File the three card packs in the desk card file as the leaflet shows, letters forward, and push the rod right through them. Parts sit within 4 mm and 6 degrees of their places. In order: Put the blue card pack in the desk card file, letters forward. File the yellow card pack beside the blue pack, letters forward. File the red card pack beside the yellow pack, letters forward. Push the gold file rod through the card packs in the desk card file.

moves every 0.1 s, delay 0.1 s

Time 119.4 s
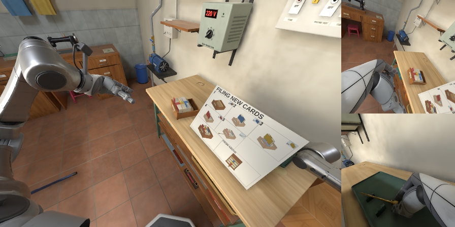C544 R637651356442572539557500582003t516535635i517562637m507547580r489543571e650595228 L463570347578562510538466414104t509510633i525388635m506387635r489387631e369584297

R500488499t504536483i507467481
R499474500t504533486i506470484m500500497r500500497
R499464500t502524491i504477490m500500497r500500497
R499455503501498500500t502517495i503484494m500500497r500500497
R498450506500496500500t502521493i503481492m500500497r500501497
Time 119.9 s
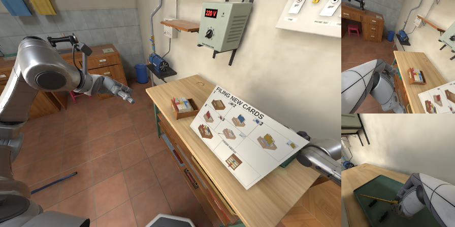C544 R637640356443572540557500582002t516536634i518561636m507547575r489543566e652587227 L463570347578562510538466414104t509510633i525388635m506387635r489387631e369584297

R497446509500494500500t503524491i503477490m500500497r500501497
R497443510500493500500t503528489i503474487m500500497r500501497e511447515
R496443509500493500500t504531487i505471485m500500497r500501497e508450515
R494443508500493500500t504534485i506468483m500500497
R493445507500492500500t505535484i506467482m500501497r500501498
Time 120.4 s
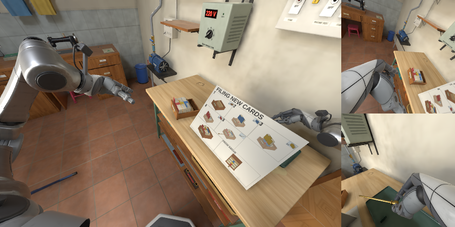C544 R635613360439572534548500587002t516536634i518561635m507547570r489545562e657563233 L463571347578562510538466414104t509510633i525388635m506387635r489387631e369584297

R492443507500492500500t504535484r500502499
R489444505500492500500t504535484
R487444504500492500500t505535484
R485444502500491500500t505535484
R483446501500491500500t505535484
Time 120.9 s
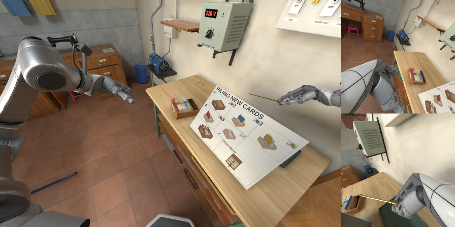C544 R630584363435572525536500593002t516536634i517561635m507548568r489547560e657553238 L463571347578562510538466414104t509510633i525388635m506387635r489387631e369584297

R480448499500491500500t505535484
R478449497500491500500t505535484
R475450494500490500500t505535484
R472451492500490500500t505535484
R468454490500490500500t505535484
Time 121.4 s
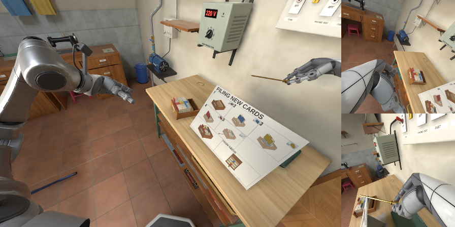C544 R619558362432572514520500598002t516536634i517561635m507548568r489547560e656548245 L463571347578562510538466414104t509510633i525388635m506387635r489387631e369584297

R466458487500489500500t505535484e496488517
R463462485500489501500t505535484
R463465483500490501500t505535484
R468472484500492500500t505535484
R476481488500494500500t505535484
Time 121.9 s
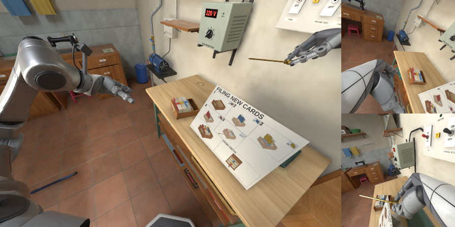C544 R601538354430572501502500600002t516536634i517561635m507548568r489547560e654542251 L463570347578562510538466414104t509510633i525388635m506387635r489387631e369584297

R487490493t505535484
R495496497t505535484
Rt503528488i505473487r500500499
Rt502520493i503481492m500501498
Rt502517495i503484494m500501499
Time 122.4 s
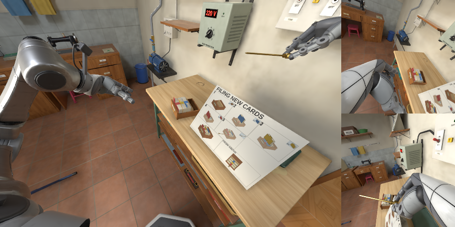C544 R596534352430572499498500600002t516536634i518561635m507548568r489547560e654541252 L463570347578562510538466414104t509510633i525388635m506387635r489387631e369584297

Rt502517495
Rt502518494
hold
R500499498
hold
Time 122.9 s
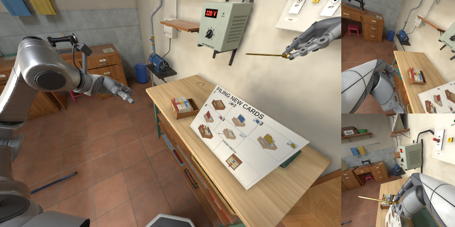C544 R596534352430572499498500600003t516536634i518561636m507549567r489547559e654541252 L463570347578562510538466414104t509510633i525388635m506387635r489387631e369584297

R500499498
hold
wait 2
R497503499500498500500
R489513500500494500500e498505510
R478526502500488500500e497511516
